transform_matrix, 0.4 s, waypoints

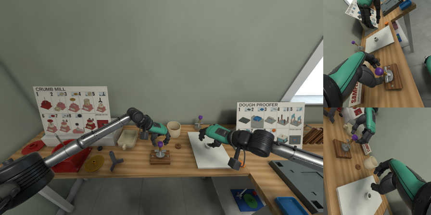R 464 -226 172, 38 0 -93, 69 67 28, 29, tips 15 25 124, 24 69 125, 7 69 126, -9 40 66, -21 39 59. L 485 0 135, -1 1 -100, -29 96 1, 36, tips 15 -21 125, 24 -72 126, 6 -72 125, -10 -40 66, -22 -39 59. Base. Camera 115 -1 595, 84 -1 -54, -1 -100 0
right matrix: -0.619 0.689 0.376 0.464 0.743 0.669 -0.005 -0.226 -0.255 0.276 -0.927 0.172; gripper: 0.029; thumb: 0.015 0.025 0.124; index: 0.024 0.069 0.125; middle: 0.007 0.069 0.126; ring: -0.009 0.040 0.066; little: -0.021 0.039 0.059
left matrix: -0.956 -0.293 -0.009 0.485 -0.293 0.956 0.009 0.000 0.006 0.011 -1.000 0.135; gripper: 0.036; thumb: 0.015 -0.021 0.125; index: 0.024 -0.072 0.126; middle: 0.006 -0.072 0.125; ring: -0.010 -0.040 0.066; little: -0.022 -0.039 0.059
base: 0.000 0.000 0.000

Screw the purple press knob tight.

right matrix: -0.619 0.690 0.376 0.464 0.743 0.669 -0.005 -0.226 -0.255 0.276 -0.927 0.172; thumb: 0.015 0.024 0.124; index: 0.024 0.068 0.125; middle: 0.007 0.070 0.126; ring: -0.010 0.040 0.065; little: -0.022 0.040 0.059
left matrix: -0.413 -0.911 0.000 0.485 -0.911 0.413 -0.004 0.000 0.003 -0.002 -1.000 0.136; thumb: 0.015 -0.022 0.125; little: -0.021 -0.039 0.059
